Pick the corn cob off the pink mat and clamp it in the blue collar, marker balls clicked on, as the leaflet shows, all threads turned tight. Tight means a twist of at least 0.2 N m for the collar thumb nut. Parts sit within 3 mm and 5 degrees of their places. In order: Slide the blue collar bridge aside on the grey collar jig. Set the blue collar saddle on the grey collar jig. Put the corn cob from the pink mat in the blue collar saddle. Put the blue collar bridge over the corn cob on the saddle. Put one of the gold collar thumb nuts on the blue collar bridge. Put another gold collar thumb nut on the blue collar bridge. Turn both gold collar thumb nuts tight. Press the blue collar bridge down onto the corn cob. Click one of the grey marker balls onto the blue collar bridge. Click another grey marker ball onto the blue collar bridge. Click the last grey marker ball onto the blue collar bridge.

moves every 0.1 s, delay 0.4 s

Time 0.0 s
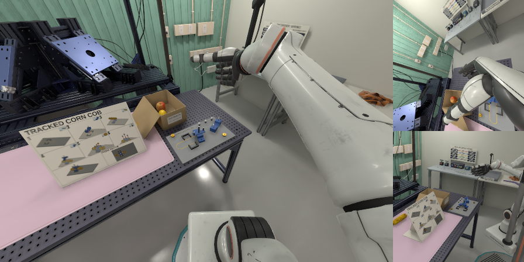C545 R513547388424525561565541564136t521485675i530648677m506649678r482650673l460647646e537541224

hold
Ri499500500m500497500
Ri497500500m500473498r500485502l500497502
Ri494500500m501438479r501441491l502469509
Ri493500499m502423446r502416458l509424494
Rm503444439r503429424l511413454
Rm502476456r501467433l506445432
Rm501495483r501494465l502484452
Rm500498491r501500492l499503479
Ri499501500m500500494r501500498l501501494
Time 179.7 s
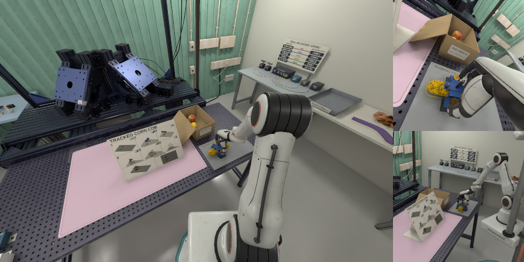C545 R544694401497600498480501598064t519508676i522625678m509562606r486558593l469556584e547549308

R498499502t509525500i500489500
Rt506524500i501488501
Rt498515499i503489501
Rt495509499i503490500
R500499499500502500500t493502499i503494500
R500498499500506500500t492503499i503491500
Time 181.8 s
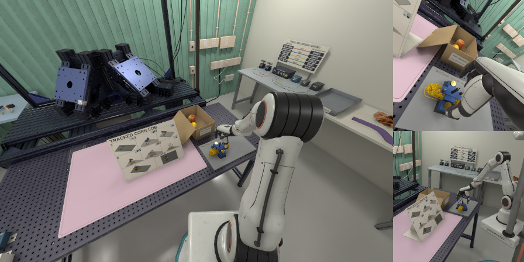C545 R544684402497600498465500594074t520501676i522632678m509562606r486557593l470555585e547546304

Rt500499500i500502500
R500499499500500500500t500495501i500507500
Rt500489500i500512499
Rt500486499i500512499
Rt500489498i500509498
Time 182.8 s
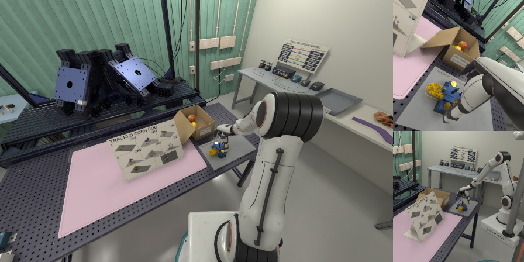C545 R544683402496600498462501592097t521486676i521646677m509562606r486557593l470555585e548546304

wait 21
R501499498500499500500
R501498498500498500500
R501498498501496500500
R501497498501493501500t500508502i500491502
R501497498501490501500t500510502i500489502
R501496498501487501500i500490501
R501495497501485502500t500505500i500494500
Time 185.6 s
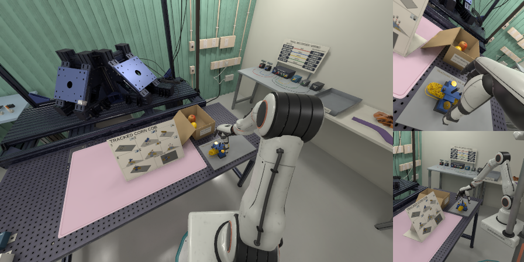C545 R544683402496600497460501592099t521484675i521648676m509562606r486557593l470555585e548546304

R502495496501483502500t500503500i500495500
R502495496501482502500t500503499i500494500
R503495496501483502500t500504500i500494500
R503495496501483502500t500504500i500495500
R502495496501482501500t500505500i500494500
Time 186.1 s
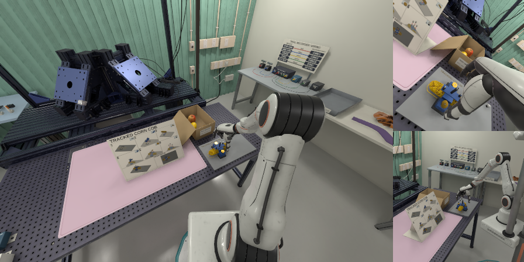C545 R544682401495600499442498582083t521495677i521636678m509562606r486557593l470555585e551548306

R502496496501483501500i500494500
R502497495501483502500t500504500i500495500
R503498495501483502500t500504500i500494500
R503499495502483502500t500505500i500495500
R502499495502483502500i500495500
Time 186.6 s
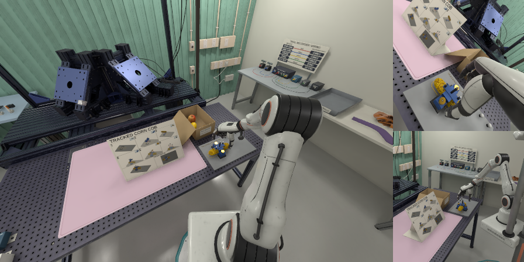C545 R545679400493600499418495557072t521501677i522627678m509562606r486557593l470555585e555551310

R502499495501483501500t500505500i500495500
R503500495501483501500t500505500i500495500
R503501495502483501500t500505500i500495500
R503501495502483501500t500505500i500495500
R502502495502483501500t500505500i500495500
